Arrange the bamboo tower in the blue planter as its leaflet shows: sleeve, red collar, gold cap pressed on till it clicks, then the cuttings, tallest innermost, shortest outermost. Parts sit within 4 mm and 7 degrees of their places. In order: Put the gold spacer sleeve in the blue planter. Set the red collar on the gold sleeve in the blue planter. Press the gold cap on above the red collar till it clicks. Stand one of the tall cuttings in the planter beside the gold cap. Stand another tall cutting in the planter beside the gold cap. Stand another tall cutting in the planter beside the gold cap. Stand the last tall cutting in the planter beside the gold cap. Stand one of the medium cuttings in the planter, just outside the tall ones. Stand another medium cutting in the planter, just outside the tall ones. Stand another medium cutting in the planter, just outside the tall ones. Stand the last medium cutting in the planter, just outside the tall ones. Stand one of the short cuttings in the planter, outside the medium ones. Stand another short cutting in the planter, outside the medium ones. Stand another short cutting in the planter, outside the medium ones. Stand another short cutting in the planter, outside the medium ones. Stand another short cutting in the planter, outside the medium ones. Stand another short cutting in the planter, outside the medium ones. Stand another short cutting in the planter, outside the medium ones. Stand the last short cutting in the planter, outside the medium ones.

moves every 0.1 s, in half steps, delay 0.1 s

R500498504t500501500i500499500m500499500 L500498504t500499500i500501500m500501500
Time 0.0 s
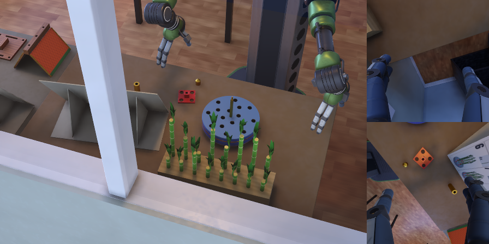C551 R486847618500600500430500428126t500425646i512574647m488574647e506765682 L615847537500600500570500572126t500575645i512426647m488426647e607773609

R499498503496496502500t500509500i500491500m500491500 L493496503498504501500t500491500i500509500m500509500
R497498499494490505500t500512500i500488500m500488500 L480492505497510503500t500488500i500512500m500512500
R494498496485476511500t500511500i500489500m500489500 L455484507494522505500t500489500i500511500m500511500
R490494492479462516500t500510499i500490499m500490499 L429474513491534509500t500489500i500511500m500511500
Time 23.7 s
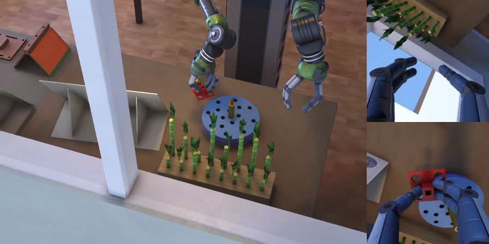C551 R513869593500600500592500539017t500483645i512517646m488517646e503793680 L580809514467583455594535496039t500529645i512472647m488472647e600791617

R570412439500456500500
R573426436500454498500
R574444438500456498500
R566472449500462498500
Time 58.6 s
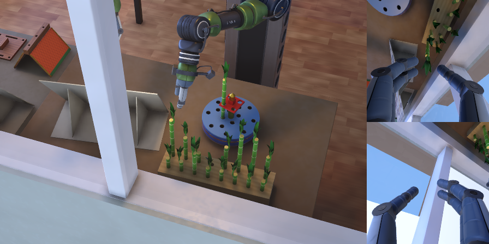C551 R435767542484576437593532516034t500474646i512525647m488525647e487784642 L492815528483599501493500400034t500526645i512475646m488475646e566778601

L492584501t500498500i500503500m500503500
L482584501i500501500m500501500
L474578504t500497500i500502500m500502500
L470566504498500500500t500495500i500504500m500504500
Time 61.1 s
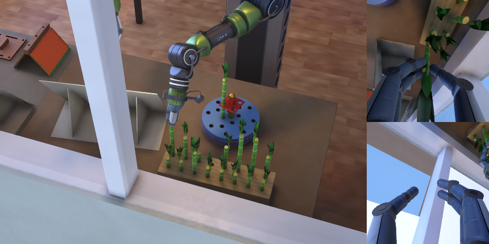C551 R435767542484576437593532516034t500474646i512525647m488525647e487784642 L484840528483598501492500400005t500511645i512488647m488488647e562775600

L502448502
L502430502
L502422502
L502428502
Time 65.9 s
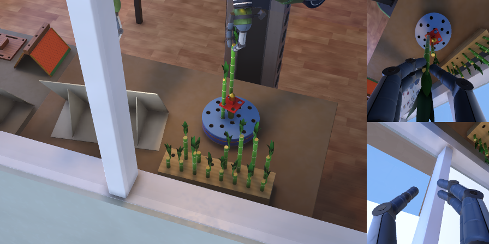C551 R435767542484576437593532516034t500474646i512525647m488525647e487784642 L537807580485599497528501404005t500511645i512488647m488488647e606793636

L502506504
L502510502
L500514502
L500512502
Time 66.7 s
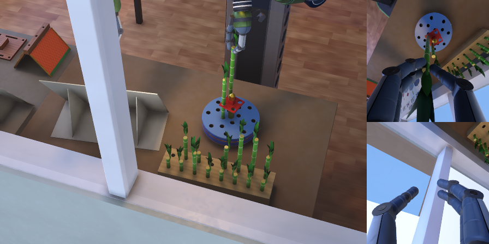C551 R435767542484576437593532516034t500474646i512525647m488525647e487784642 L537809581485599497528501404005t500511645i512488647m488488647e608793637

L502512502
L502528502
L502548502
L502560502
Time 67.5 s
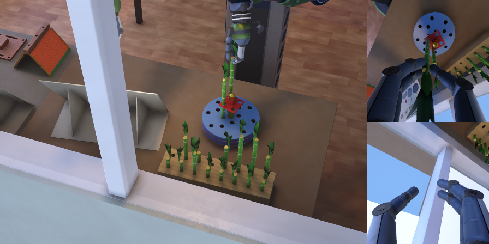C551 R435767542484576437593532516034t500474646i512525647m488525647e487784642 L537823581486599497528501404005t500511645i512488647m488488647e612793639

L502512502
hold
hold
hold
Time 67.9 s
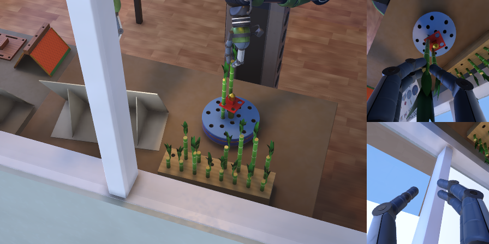C551 R435767542484576437593532516034t500474646i512525647m488525647e487784642 L537825581485599497528501404005t500511645i512488647m488488647e613792640

L500500502500502500500
L498504502
L500514500
L500524502
L502540502
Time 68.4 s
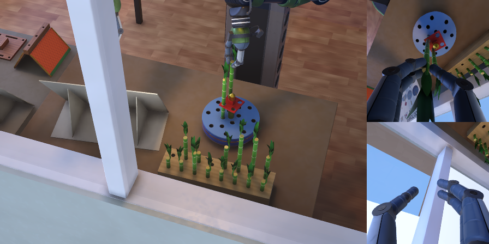C551 R435767542484576437593532516034t500474646i512525647m488525647e487784642 L536826581486599497527501404005t500511645i512488647m488488647e613792640

L502550502
L502552502
L502546502
L500534502
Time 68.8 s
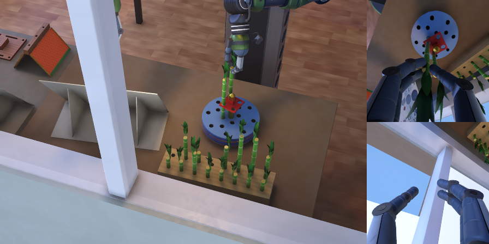C551 R435767542484576437593532516034t500474646i512525647m488525647e487784642 L537834581486599497527501404005t500511645i512488647m488488647e615792641

L500522502
hold
hold
L502500502
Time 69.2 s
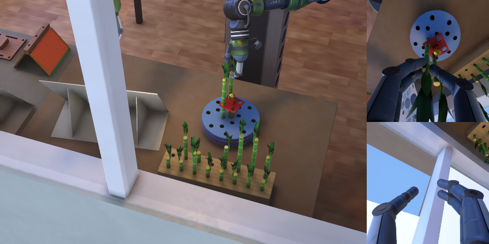C551 R435767542484576437593532516034t500474646i512525647m488525647e487784642 L536839581486599497527501404005t500511645i512488647m488488647e615792641

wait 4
Lt500499500i500501500m500501500
Lt500501500i500499500m500499500
Lt500503500i500497500m500497500
Lt500504500i500496500m500496500
Lt500505500i500495500m500495500
Lt500506500i500496500m500496500
Li500497500m500497500
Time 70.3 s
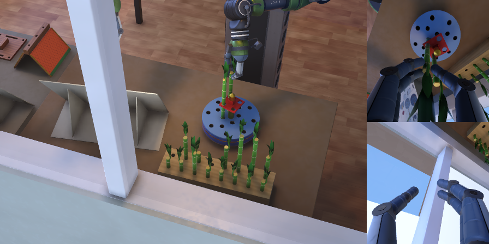C551 R435767542484576437593532516034t500474646i512525647m488525647e487784642 L537839581485599497527501404012t500515645i512485647m488485647e615792641

hold
hold
hold
hold
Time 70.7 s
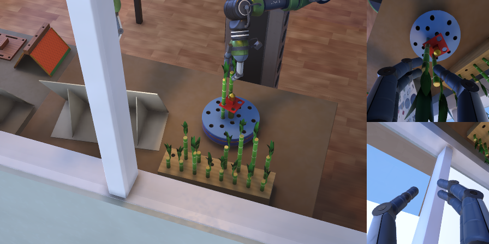C551 R435767542484576437593532516034t500474646i512525647m488525647e487784642 L537839581485599497527501404019t500519645i512482647m488482647e615792641

L508488503t500507500i500493500m500493500
L517474507
L525460508
L529452510
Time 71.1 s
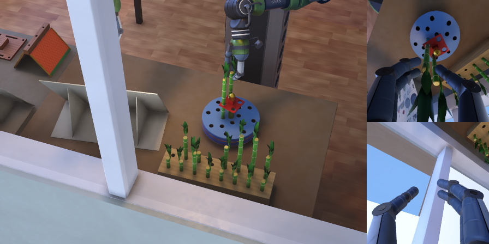C551 R435767542484576437593532516034t500474646i512525647m488525647e487784642 L537837581485599497527501404028t500524645i512478647m488478647e616792641

L529448510
L527446508t500504500i500496500m500496500
L523448506500500498500
L522452502500500496500
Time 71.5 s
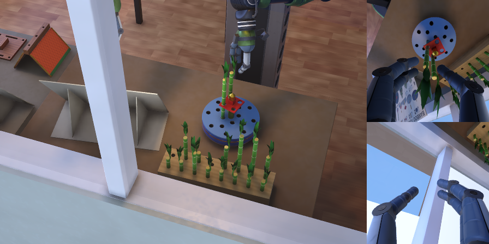C551 R435767542484576437593532516034t500474646i512525647m488525647e487784642 L542829582485599497527501404034t500526645i512475647m488475647e619791643

L526460496499500492500
L531468488499500490500
L534474467499500486500
L530478442497500484500
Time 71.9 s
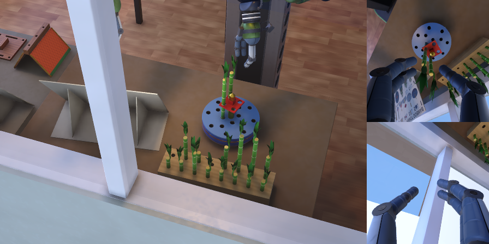C551 R435767542484576437593532516034t500474646i512525647m488525647e487784642 L546822581489599496527500404040t500530646i512472647m488472647e619791644

L515476407493500486500
L501474380491500489500
L490472360491504493500
L483470353494506496500
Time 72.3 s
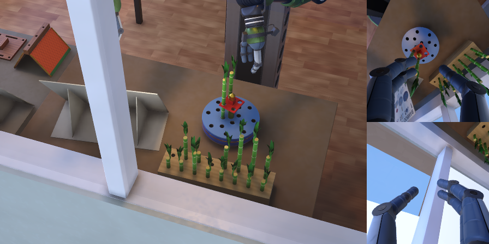C551 R435767542484576437593532516034t500474646i512525647m488525647e487784642 L550818568496600494526495404041t500530646i512472647m488472647e610793640

L479472349496512500500
L479474349498514506500
L481478349501518510500
L485482353501518514500
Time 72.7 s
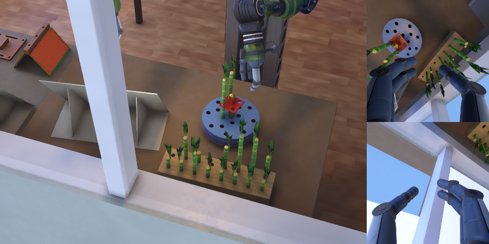C551 R435767542484576437593532516034t500474646i512525647m488525647e487784642 L546813542497600493521493402041t500530646i512472647m488472647e596792625

L490490366503516516500
L495500386503512518500
L498506418505508516500
R502498504 L500508448503504512500
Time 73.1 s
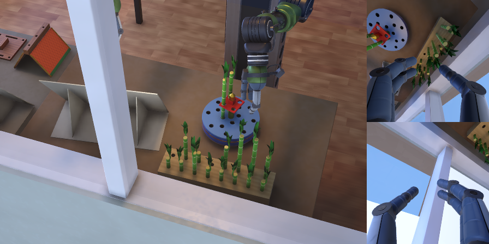C551 R435767542484576437593532516034t500474646i512525647m488525647e487784642 L544812518488599496512497401041t500530646i512472647m488472647e589788608

L500506476503502508500
hold
hold
L500498502
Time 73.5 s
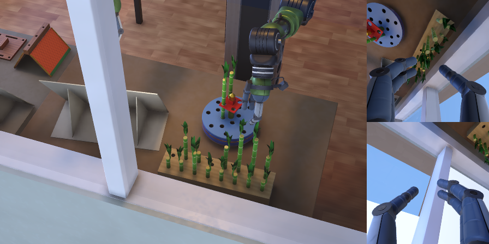C551 R435767542484576437593532516034t500474646i512525647m488525647e487784642 L544813511483599499510500401041t500530646i512472647m488472647e588786603

hold
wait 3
L500500504
hold
hold
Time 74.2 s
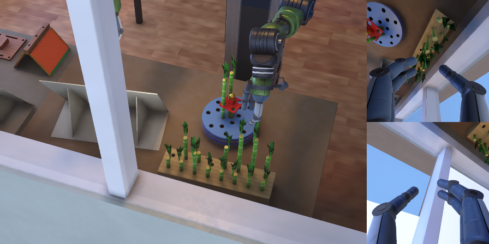C551 R435767542484576437593532516034t500474646i512525647m488525647e487784642 L544813511483598498510500401041t500530646i512472647m488472647e588786603

L500498502
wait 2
L500524502
L502550502
L500576502
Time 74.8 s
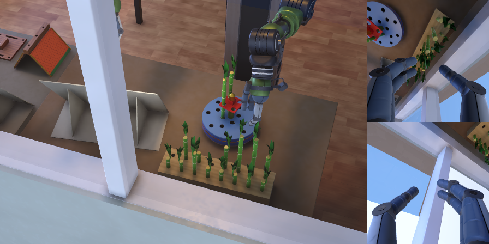C551 R435767542484576437593532516034t500474646i512525647m488525647e487784642 L544815511483598498510500401041t500530646i512472647m488472647e588786603

L496584500t500496500i500504500m500504500
L490584501498500500500t500495500i500505500m500505500
L486578501t500495500i500505500m500505500
L484566501t500495500i500505500m500505500
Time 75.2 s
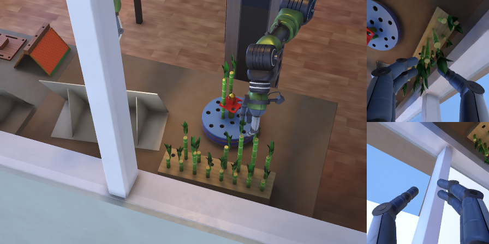C551 R435767542484576437593532516034t500474646i512525647m488525647e487784642 L543829511483599498510500401034t500526645i512475647m488475647e589787605

L484554501t500495500i500505500m500505500
L488540501t500495500i500505500m500505500
L492528501t500495500i500505500m500505500
L496514500t500498499i500502499m500502499
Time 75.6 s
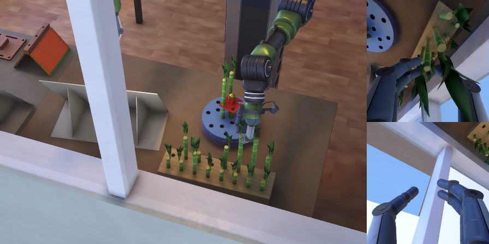C551 R435767542484576437593532516034t500474646i512525647m488525647e487784642 L540839510483599498510500401023t500520645i512481647m488481647e589787606

Lt500498499i500502499m500502499
Li500501500m500501500
Lt500498500i500501500m500501500
Lt500497501i500504501m500504501
hold
Lt500497500i500504500m500504500
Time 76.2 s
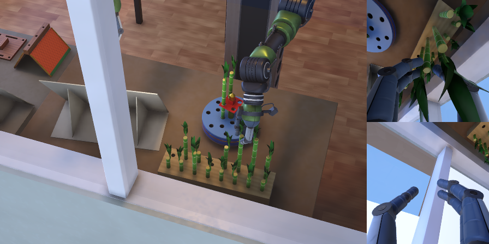C551 R435767542484576437593532516034t500474646i512525647m488525647e487784642 L539840510483598498510500401016t500517645i512484646m488484646e588787606

Lt500495500i500506500m500506500
Lt500495500i500506500m500506500
Lt500496500i500505500m500505500
Lt500501500i500500499m500506500
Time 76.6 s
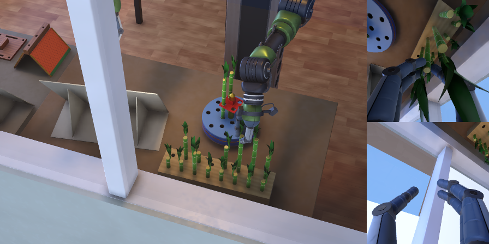C551 R435767542484576437593532516034t500474646i512525647m488525647e487784642 L539840510483598498510500401007t500513646i512489647m488489647e588787606

Lt500498499i500503499m500502499
Lt500497499m500501499
hold
Li500503499
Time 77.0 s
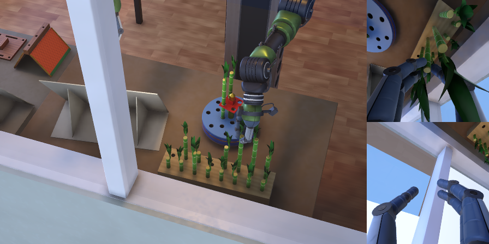C551 R435767542484576437593532516034t500474646i512525647m488525647e487784642 L540840510483598498510500401005t500513646i512489647m488492647e588787606

hold
hold
L500494502
L500486504
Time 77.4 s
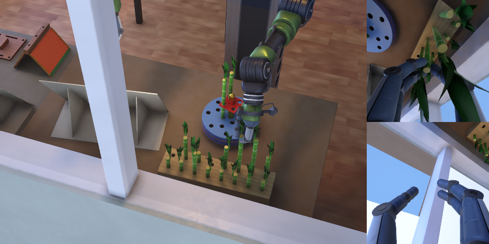C551 R435767542484576437593532516034t500474646i512525647m488525647e487784642 L540840510483598498510500401005t500512646i512489647m488491647e588787606

L498468504
L500450504
L500430502
L500422502
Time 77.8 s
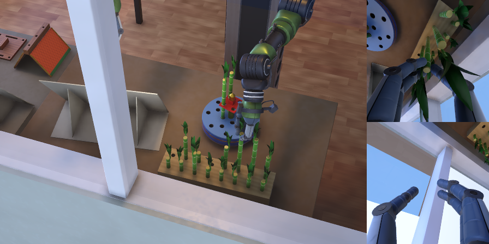C551 R435767542484576437593532516034t500474646i512525647m488525647e487784642 L539836510483598498510499401005t500512646i512489647m488491647e588787606

L500428502
L500442502
L502464502
hold
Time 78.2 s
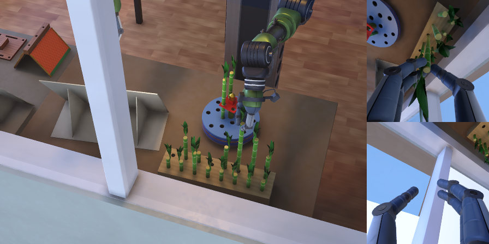C551 R435767542484576437593532516034t500474646i512525647m488525647e487784642 L539824510483598497510499401005t500512646i512489647m488491647e588786604

hold
hold
L501496508500502500500
L501494516500504500500
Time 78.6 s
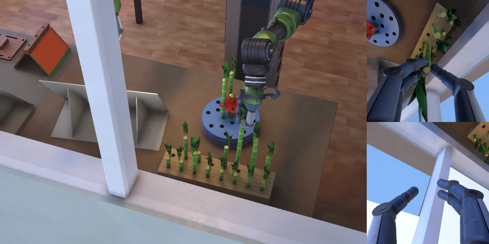C551 R435767542484576437593532516034t500474646i512525647m488525647e487784642 L539822510483598498510499401005t500512646i512489647m488491647e587786604

L502488532500510500500
L502482548500516500500
L497474570502524498500
L493468593502530498500
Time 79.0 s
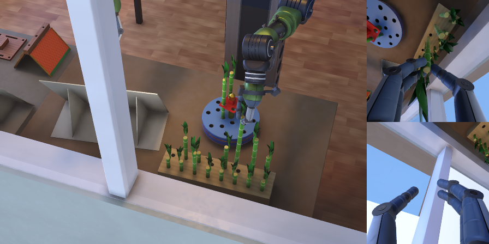C551 R435767542484576437593532516034t500474646i512525647m488525647e487784642 L539820514483599499505499400005t500512646i512489647m488491647e589787607

L490464609502534498500
L489460619502536498500
L491458621502538498500
L493458621502538498500
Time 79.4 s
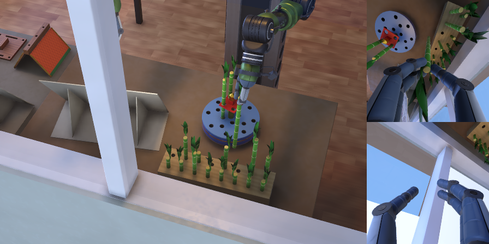C551 R435767542484576437593532516034t500474646i512525647m488525647e487784642 L538815532484599502487500401005t500512646i512489647m488491647e592790616

L496462613502536500500
L500464604502532500500
L503470592502528500500
L504478580502524500500
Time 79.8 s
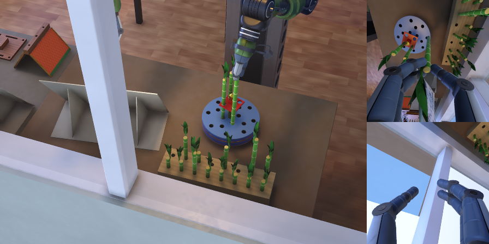C551 R435767542484576437593532516034t500474646i512525647m488525647e487784642 L537808551486599505466500406005t500512646i512489647m488491647e597792626

L505488566502520500500
L504494552502516502500
L505500536
L504502522500506500500
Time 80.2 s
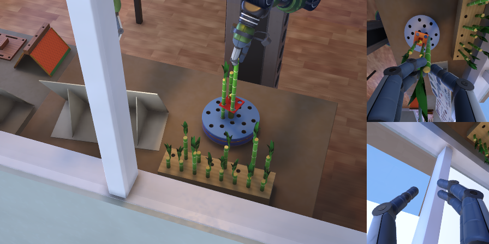C551 R435767542484576437593532516034t500474646i512525647m488525647e487784642 L537805563487599507454501411005t500512646i512489647m488491647e602793632

L503502512500504500500
L501502508
hold
L500502504
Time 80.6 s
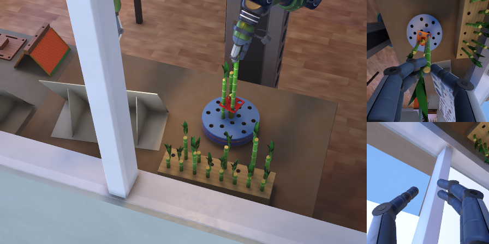C551 R435767542484576437593532516034t500474646i512525647m488525647e487784642 L538806566487599508451501413005t500512646i512489647m488491647e603793634

L502502502
L502502502
hold
hold
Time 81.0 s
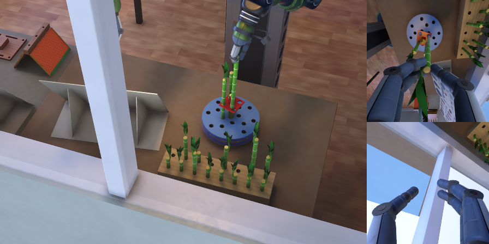C551 R435767542484576437593532516034t500474646i512525647m488525647e487784642 L538806566487599508451501413005t500512646i512489647m488491647e603793634

hold
L502500502
L502500502500500498500
hold
L502500502
L502500502500500498500
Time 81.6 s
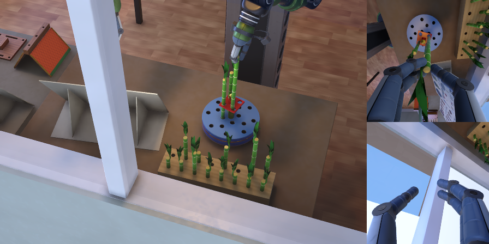C551 R435767542484576437593532516034t500474646i512525647m488525647e487784642 L538807566488599508451501413005t500512646i512489647m488491647e603793634

hold
hold
hold
hold
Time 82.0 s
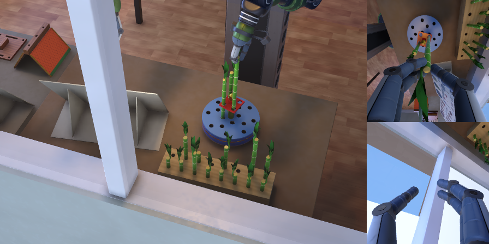C551 R435767542484576437593532516034t500474646i512525647m488525647e487784642 L538807566489599508451502413005t500512646i512489647m488491647e603793634

L500500500498500500500
L500506500
L502510502
L502512502
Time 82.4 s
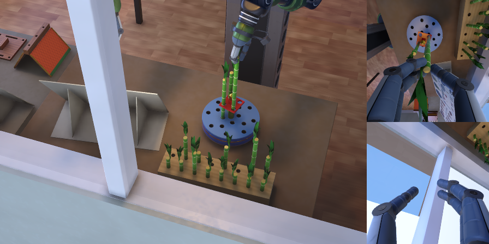C551 R435767542484576437593532516034t500474646i512525647m488525647e487784642 L538807566489599508451501413005t500512646i512489647m488491647e603793634

L502512502
hold
hold
hold
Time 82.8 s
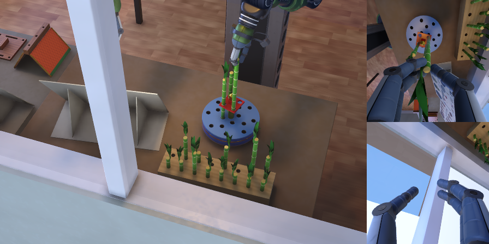C551 R435767542484576437593532516034t500474646i512525647m488525647e487784642 L538809566489599508451501413005t500512646i512489647m488491647e604793635

hold
L502512502
L502528502
L502548502
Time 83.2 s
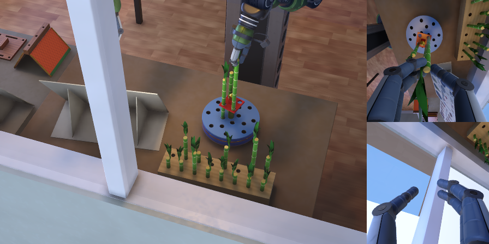C551 R435767542484576437593532516034t500474646i512525647m488525647e487784642 L538810566489599508451501413005t500512646i512489647m488491647e604793635

L500560502
L500562502
L500558502
L500540502
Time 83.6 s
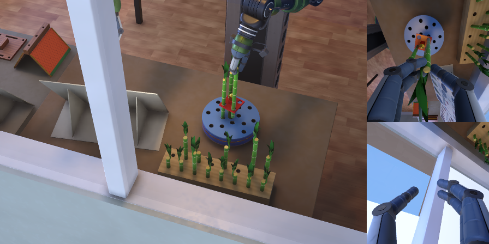C551 R435767542484576437593532516034t500474646i512525647m488525647e487784642 L538820566489599508451501413005t500512646i512489647m488491647e607793638

L502526502
L502512502
hold
hold
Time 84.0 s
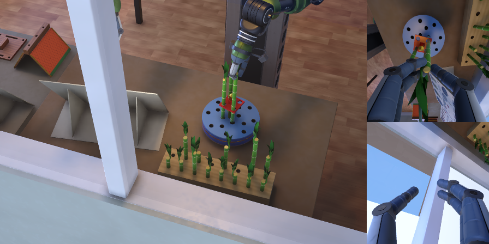C551 R435767542484576437593532516034t500474646i512525647m488525647e487784642 L538825566489599508451501413005t500512646i512489647m488491647e608793639

hold
L500500504
L500504504
L500514504
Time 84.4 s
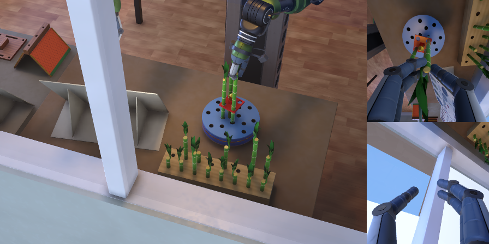C551 R435767542484576437593532516034t500474646i512525647m488525647e487784642 L538825566489599507451501413005t500512646i512489647m488491647e608793640

L500524502
L500540502
L500550502
L502552502
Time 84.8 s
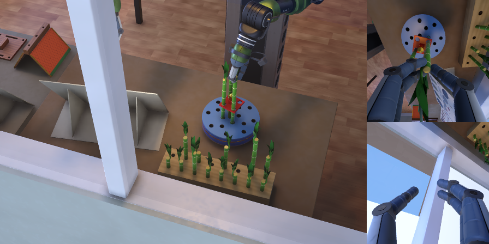C551 R435767542484576437593532516034t500474646i512525647m488525647e487784642 L538830566489599508451501413005t500512646i512489647m488491647e609793640

L502546502
L502534502
L502522502
hold
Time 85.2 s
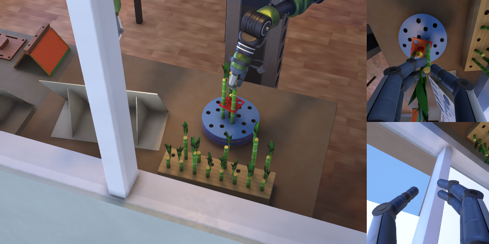C551 R435767542484576437593532516034t500474646i512525647m488525647e487784642 L538838566489599508451501413005t500512646i512489647m488491647e610793641

L500504502
L500500502
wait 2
Lt500499499i500502499m500501500
Lt500499500i500501500m500501500
Lt500502500i500498500m500498500
Lt500503500i500497500m500497500
Lt500504500i500496500m500495500
